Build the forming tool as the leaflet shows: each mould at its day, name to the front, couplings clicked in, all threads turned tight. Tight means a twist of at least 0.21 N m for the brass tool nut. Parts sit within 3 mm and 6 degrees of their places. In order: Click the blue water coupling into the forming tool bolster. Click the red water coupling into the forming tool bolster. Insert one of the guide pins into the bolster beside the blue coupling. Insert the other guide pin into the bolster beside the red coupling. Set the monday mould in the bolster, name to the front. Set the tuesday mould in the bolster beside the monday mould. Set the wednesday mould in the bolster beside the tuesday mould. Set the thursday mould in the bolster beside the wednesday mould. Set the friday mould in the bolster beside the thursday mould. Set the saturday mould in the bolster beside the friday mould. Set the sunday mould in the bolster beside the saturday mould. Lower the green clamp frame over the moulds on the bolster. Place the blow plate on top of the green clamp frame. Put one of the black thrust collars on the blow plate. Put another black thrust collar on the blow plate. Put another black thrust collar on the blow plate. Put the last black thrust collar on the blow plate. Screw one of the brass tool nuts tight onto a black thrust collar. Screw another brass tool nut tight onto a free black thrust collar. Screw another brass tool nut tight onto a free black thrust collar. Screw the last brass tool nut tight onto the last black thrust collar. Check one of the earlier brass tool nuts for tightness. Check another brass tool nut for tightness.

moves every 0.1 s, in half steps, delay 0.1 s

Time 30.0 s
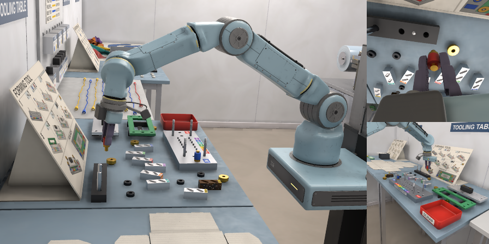C516 R456597531487599493452500588017e535524558

R558472591
R559480594
R557480593
R557482593
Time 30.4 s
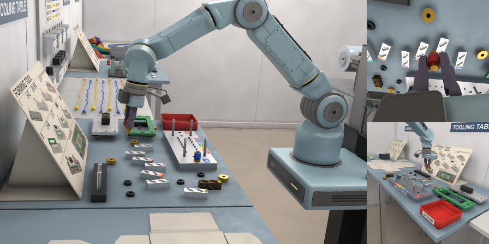C516 R470591554487599493452500588017e548503573

R557482593
R559484594
R559486594
R557488593
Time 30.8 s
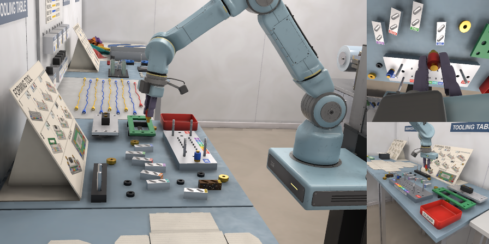C516 R483588574487599493452500588017e558494583

R557492593
R557500593
R559508594
R557524590498500499500
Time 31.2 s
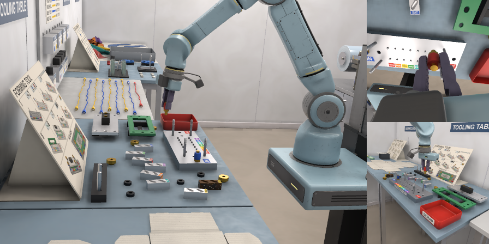C516 R496587594487599493452500588017e567488593

R551542584
R539560566
R530572548
R516566526
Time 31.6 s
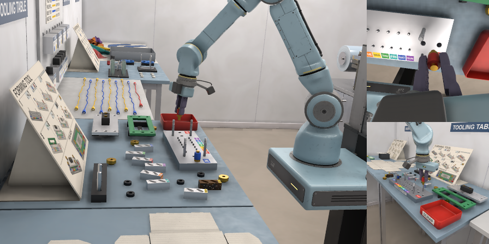C516 R505600609487599492452501588017e566490602

R506548509
R502524501
hold
R500500500
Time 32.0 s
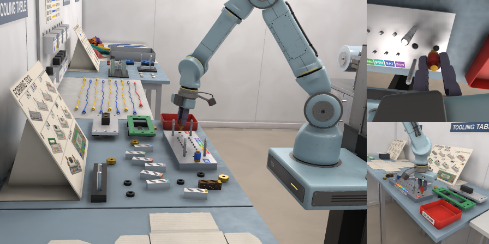C516 R506606611487599493452500588017e562493604

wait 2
R496500502
R494502505503502499500
R494506505
R496506502
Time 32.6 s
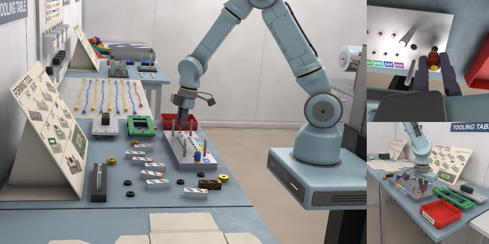C516 R505607611487599494453500588017e561493603

R499508502
R500510500
R500512500
R500512500
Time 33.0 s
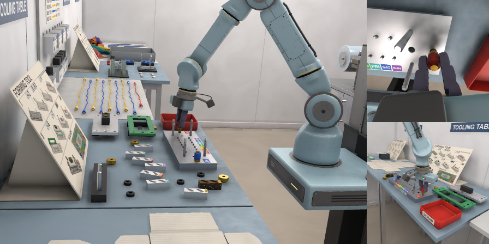C516 R504609611487599494453499588017e560494604

R500512500
R500516500
R500520500
R500522500
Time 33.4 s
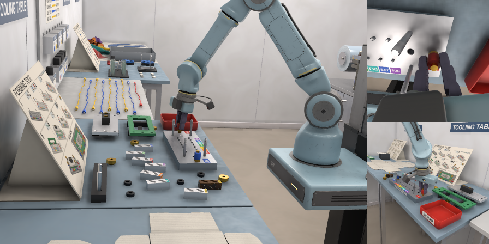C516 R504610611487599494452499588017e559495604

R500526500
R500530500498500499500
R500530500
R500530500
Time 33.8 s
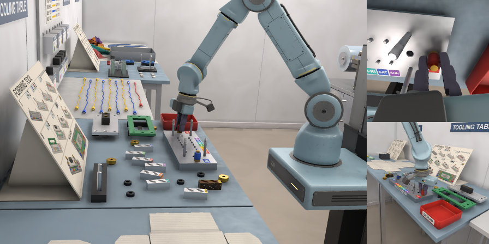C516 R504611611486599494452499588017e558496605

R500532500
hold
R500522500
R500514500
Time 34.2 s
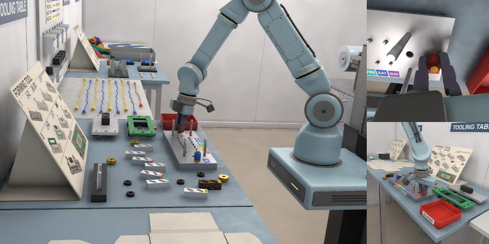C516 R504612611486599494452499588017e558496605

R500508500
R500504500
R500502500
R500500500
R500498500
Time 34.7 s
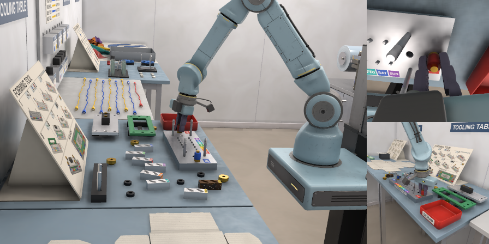C516 R504612611487599494452499588017e558496605

hold
hold
R500498500500500500513
hold
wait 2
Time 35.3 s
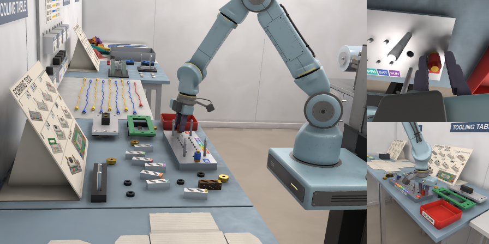C516 R504612611487599494452499588030e558496605

R500494500
R501480498
R500460493
R494438481
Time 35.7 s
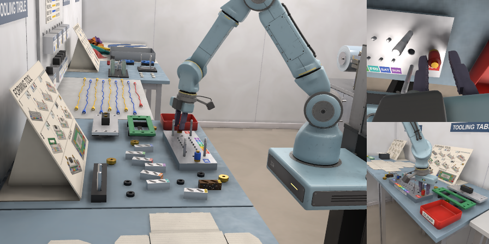C516 R504607611487599494452499588031e561493604

R485426463
R473428440
R464440422
R458458410
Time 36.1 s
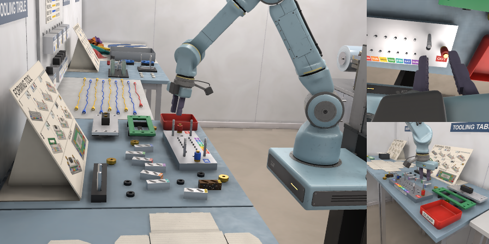C516 R499592599487599494452499588031e567488595

R457472404
R454482400
R454490400499500502500e475516449
R453496399
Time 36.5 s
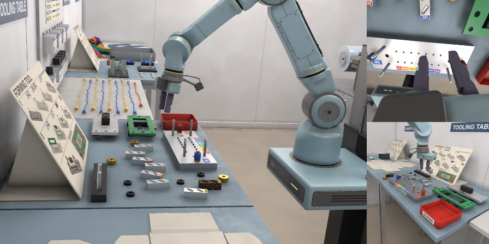C516 R489587577486599493452499588031e563491584

R453500399
R453504399499500502500
R454508398
R454508398
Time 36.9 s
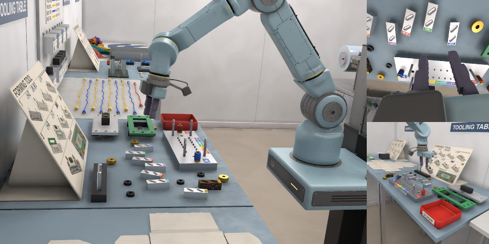C516 R480588558486599493452500588031e557495576

R453510399
R453510399499500502500
R454510400
R456508402
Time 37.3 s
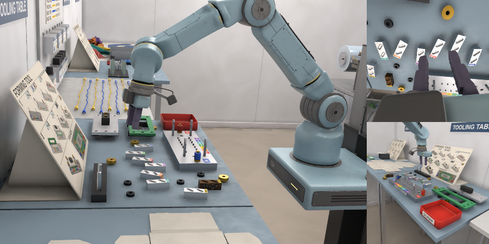C516 R469590533485599492452500588031e547507561

R453510399499500502500
R453510399
R455512403
R458518413501500503500
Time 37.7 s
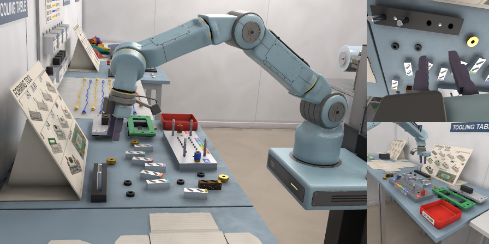C516 R459592512485599492452500588031e539523549

R465524427
R479528454499500502500
R489526480
R496514495
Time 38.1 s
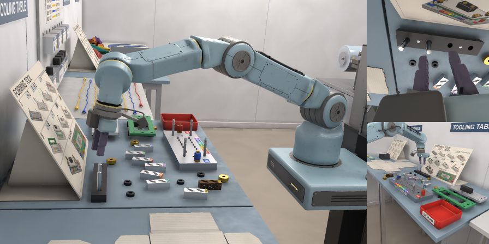C516 R454598501484598492452499588031e534538542

hold
hold
R502506497499500502492
R506512495
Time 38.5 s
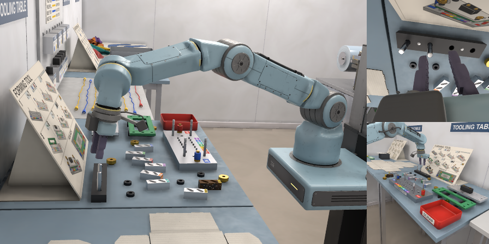C516 R454598501484598492452499588030e534538542

R508516496498500499500
R505518496
R501520498
R501522498
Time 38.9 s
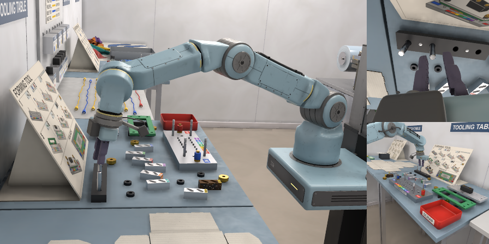C516 R455602500484598491452500588023e534538542

R500522500
R499522502
R499516502
R498510503
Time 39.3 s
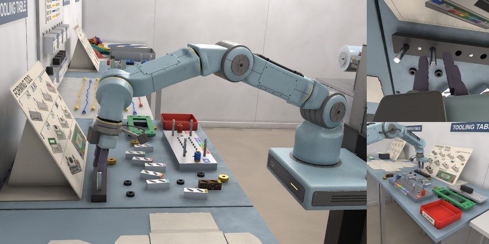C516 R455607500484598491452500588023e534539541

hold
hold
hold
R500500500499500502478
hold
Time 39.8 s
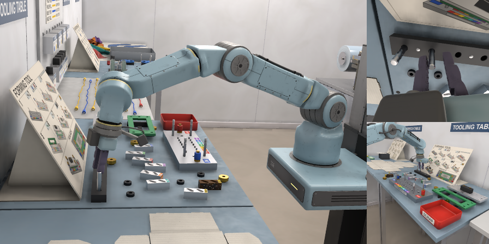C516 R455607500484598491452500588023e534539542

R500498500500500500500
R500500500
hold
hold
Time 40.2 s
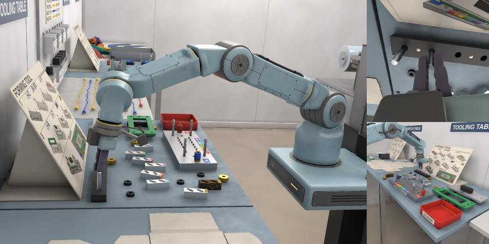C516 R455607500484598491452500588009e534539542

R500498500
R500484500
R502466501
R508444506
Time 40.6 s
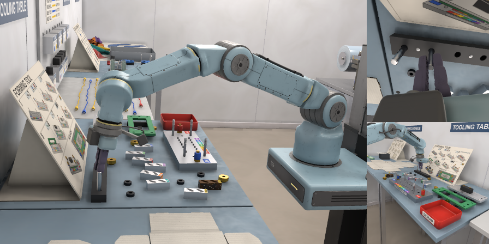C516 R455605500484598491452500588008e534538542

R517430514500502500500
R536428532500506500500
R554436549500510500500
R569450562501512498500
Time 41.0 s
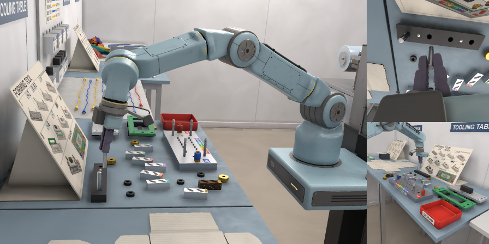C516 R459593504483598491454500589008e539527545

R575462567501512498500
R576472570501512498500
R579474572500512500500
R579476572500512500500
